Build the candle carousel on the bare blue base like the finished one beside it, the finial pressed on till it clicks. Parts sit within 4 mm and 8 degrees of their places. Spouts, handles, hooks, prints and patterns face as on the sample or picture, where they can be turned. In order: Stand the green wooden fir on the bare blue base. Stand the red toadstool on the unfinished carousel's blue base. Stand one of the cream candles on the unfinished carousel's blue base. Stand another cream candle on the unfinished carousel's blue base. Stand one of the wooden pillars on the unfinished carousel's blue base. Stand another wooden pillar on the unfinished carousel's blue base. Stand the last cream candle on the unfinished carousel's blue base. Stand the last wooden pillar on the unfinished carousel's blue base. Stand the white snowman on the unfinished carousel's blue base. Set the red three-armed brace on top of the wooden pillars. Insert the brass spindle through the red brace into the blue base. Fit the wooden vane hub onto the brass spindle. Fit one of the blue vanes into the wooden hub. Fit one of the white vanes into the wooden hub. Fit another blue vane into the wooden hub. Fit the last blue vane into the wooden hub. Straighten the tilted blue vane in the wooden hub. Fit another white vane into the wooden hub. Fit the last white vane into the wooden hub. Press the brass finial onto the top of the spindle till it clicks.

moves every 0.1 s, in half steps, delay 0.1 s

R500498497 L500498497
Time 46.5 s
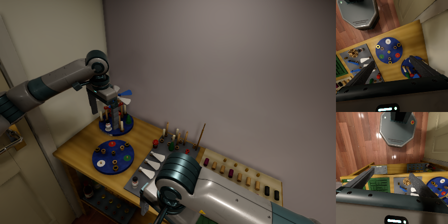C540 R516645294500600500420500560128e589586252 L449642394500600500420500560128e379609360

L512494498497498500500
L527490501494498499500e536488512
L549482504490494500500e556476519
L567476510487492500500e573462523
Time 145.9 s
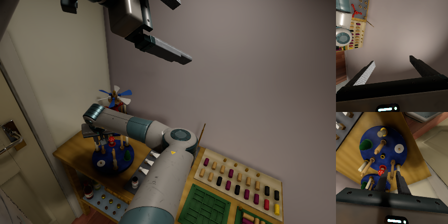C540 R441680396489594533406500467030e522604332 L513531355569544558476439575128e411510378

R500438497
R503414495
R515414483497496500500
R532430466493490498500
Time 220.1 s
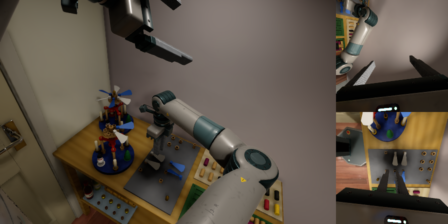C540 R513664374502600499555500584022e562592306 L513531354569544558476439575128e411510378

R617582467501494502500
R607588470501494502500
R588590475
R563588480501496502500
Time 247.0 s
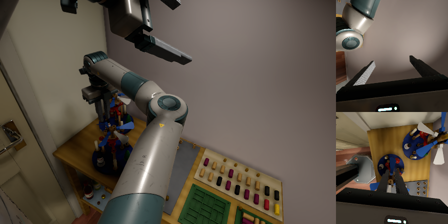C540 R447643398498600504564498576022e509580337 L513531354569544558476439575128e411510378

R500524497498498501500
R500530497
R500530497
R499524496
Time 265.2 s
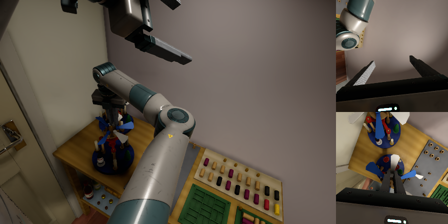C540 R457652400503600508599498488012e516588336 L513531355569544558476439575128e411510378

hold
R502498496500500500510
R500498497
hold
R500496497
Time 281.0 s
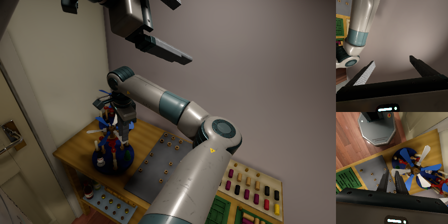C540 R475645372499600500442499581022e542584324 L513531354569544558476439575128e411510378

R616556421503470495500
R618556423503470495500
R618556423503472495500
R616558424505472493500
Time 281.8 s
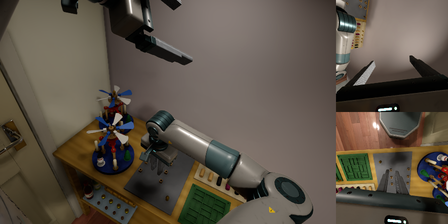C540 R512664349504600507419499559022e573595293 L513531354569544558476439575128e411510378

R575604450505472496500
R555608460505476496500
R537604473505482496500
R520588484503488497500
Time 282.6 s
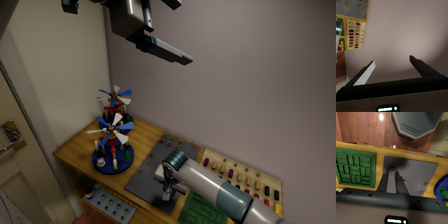C540 R526691340504599511410499543022e580610273 L513531354568544558476439575128e411510378

hold
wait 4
R496498501
R494498502
hold
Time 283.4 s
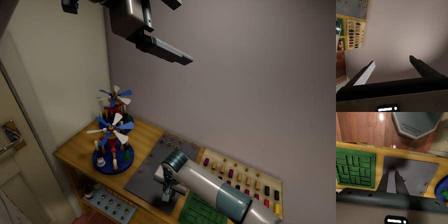C540 R526692340505599511410499543022e580611273 L513531354569544558476439575128e411510378

hold
hold
hold
R499498498500500500507
hold
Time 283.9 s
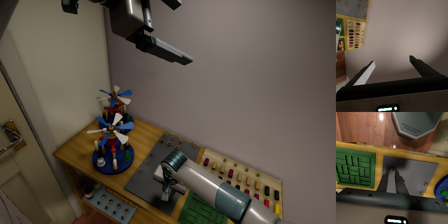C540 R525692341505599511410499543022e580611273 L513531354569544558476439575128e411510378

hold
hold
R497502500
R497508500
R497520500
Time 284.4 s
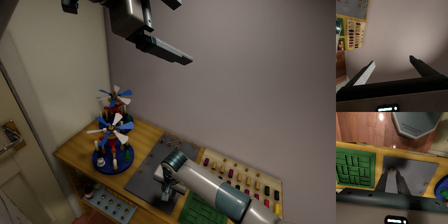C540 R525692341504599511410499543029e580611273 L513531354569544558476439575128e411510378

R498530501500500497500
R500538500
R499540498
R499534498
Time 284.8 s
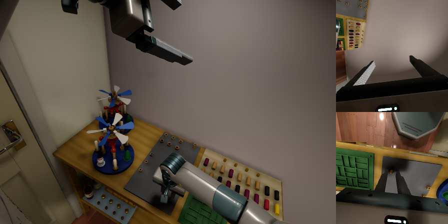C540 R525697341505599511410500543029e579613274 L513531354568544558476439575128e411510378

R497526500
R497518500
hold
hold
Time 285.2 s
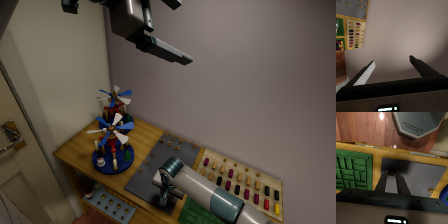C540 R525701341506599511410500543029e578616274 L513531354568544558476439575128e411510378

hold
R499498498
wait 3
R499498498500500500471
hold
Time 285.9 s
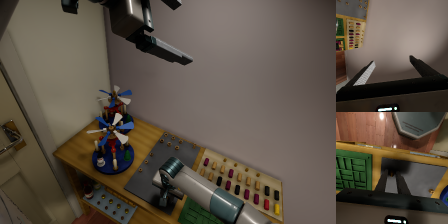C540 R525702341506599511410500543028e578616273 L513531354569544558476439575128e411510378

R497498500
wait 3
R499488498
R497470500
R496440501500498500500
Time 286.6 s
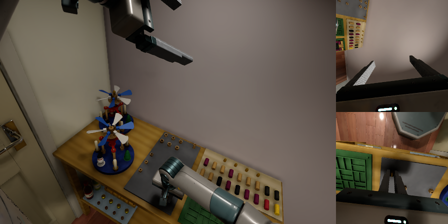C540 R525701341505599511410500543016e578616274 L513531354569544558476439575128e411510378

R491408505500496500500
R480382511500494500500
R468368521500492500500
R453368530500490500500
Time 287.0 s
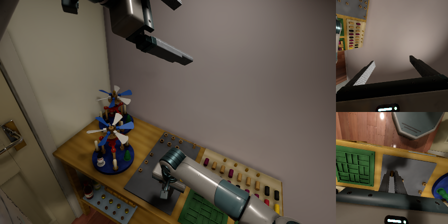C540 R524687342505599511409500541016e580610275 L513531354569544558476439575128e411510378

R439374542500490500500
R425386553500490500500
R411400562500490500500e446436602
R400412570498490501500
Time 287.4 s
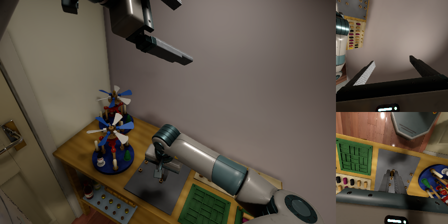C540 R514668349504599512407500537016e577599285 L513531354568544558476439575128e411510378

R391422575500490500500
R386428579500490500500
R385434580500488500500
R385434580500488500500
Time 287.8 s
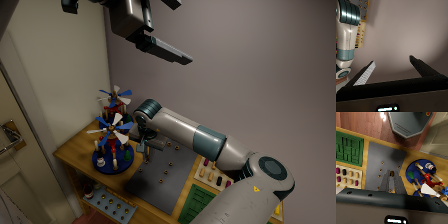C540 R498656361504599511405500531016e566590302 L513531354568544558476439575128e411510378

R385436580501488502500
R385436580503490500500
R385436580503490500500
R385438580502490499500
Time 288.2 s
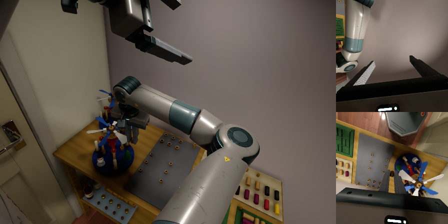C540 R480646374503599511403500526016e550584318 L513531354568544558476439575128e411510378

R383440581502490499500
R391460575501490502500
R405488564501492502500
R431516545
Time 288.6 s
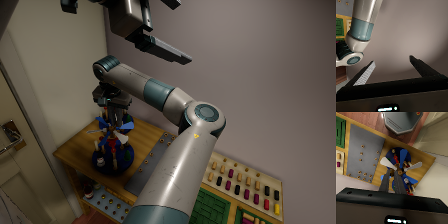C540 R462638387503599511402501520016e531578329 L512531354568544558476439575128e411510378

R460534527503496500500
R482534512
R494522502
R499510498
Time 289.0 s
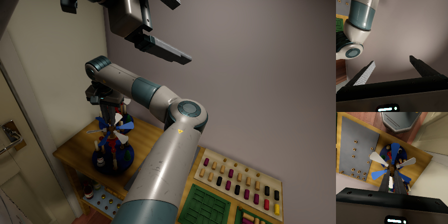C540 R455643392502599512402500518016e522580333 L513531355569544558476439575128e411510378

hold
hold
hold
hold
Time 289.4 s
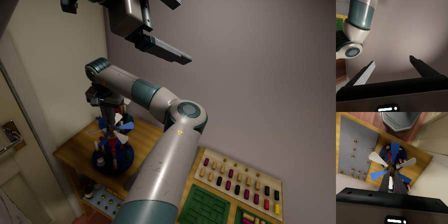C540 R455644392502599512402500518016e522581333 L513531354569544558476439575128e411510378

hold
hold
hold
R502498496
R503498495
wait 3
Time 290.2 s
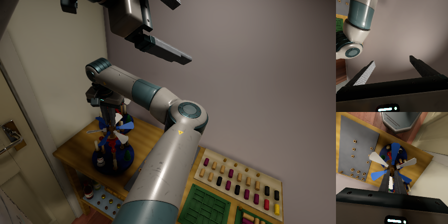C540 R455644392502599512402500518016e522581333 L513531354569544558476439575128e411510378

hold
R501498494
R501502494
R502506493
R502508493
R502510496
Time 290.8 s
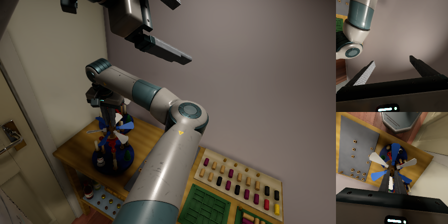C540 R456644391502599512402500518016e522581333 L513531354569544558476439575128e411510378

R502510496
R500510497
R499510496
R499510496
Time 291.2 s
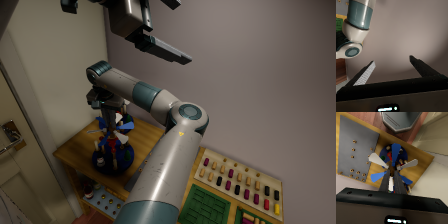C540 R456646391502599512402500518016e523582333 L513531354569544558476439575128e411510378

R499510496
R500508497
R500498497
hold
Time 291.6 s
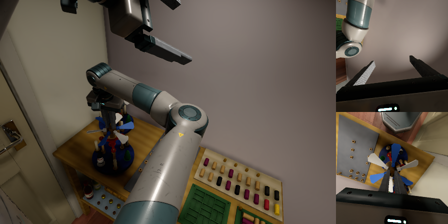C540 R456648391502599512402500518016e523583333 L513531354569544558476439575128e411510378

hold
hold
hold
hold
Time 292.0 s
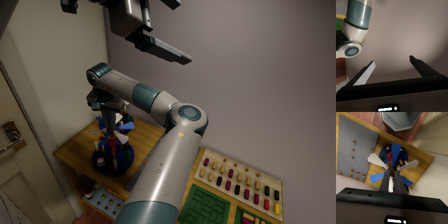C540 R456647391502599512402500518016e523583333 L513531354569544558476439575128e411510378

hold
R499498498
R497498503499500498500
R497500505
R497502505
R497504503
R497508500
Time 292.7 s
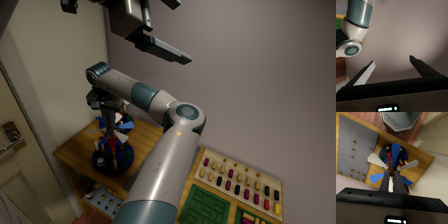C540 R455648392503599511402501518016e521583334 L513531354569544558476439575128e411510378

R499514498
R499518498
R500522497
R500526497
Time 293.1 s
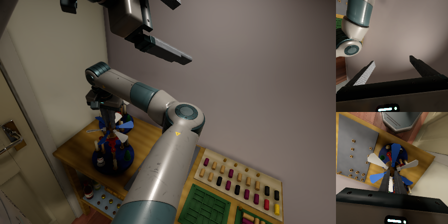C540 R455648392503599512402501518016e521583334 L513531354569544558476439575128e411510378

R502526499
R502524499
hold
hold
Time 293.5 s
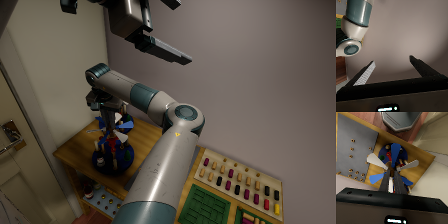C540 R455649392503599512402501518016e521584334 L513531354569544558476439575128e411510378

hold
R500508497498506501500
R500500497498510501500
R500498497
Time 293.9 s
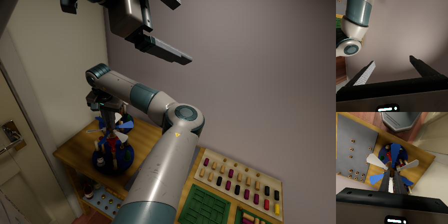C540 R455649392503599512402501519015e521584334 L513531354569544558476439575128e411510378

hold
hold
hold
hold
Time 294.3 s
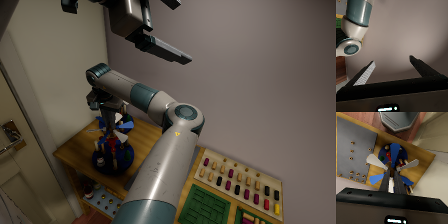C540 R455649392503599511403501522015e521584334 L513531355569544558476439575128e411510378

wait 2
R499498498
R498498501
R497498503
hold
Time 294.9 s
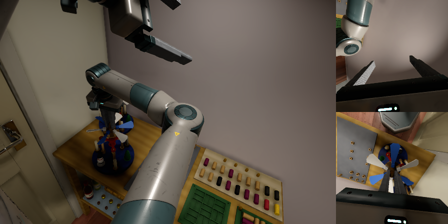C540 R455649393503599511403501522015e520584334 L513531354569544558476439575128e411510378

hold
hold
R500498497
R502498496
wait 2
